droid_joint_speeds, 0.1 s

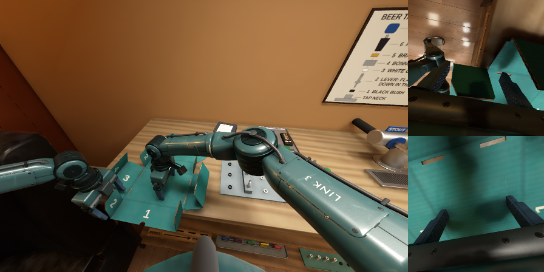R joints 85 -19 -111 51 99 -71 -10, 451 153 15, 0 2 -100, -98 18 0, 105. L joints 98 77 -120 119 83 -63 -58, 368 326 36, 6 -11 -99, 98 -16 8, 90. Torso joints 370. Base. Camera 114 -1 513, 81 0 -59, 0 -100 0

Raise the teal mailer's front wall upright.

[0.00, 0.00, 0.00, 0.00, 0.00, 0.00, 0.01, 0.04, 0.11, 0.00, 0.11, 0.02, 0.13, -0.18, -0.01, 0.18, 0.000, 0.000, 0.000, 0.00]
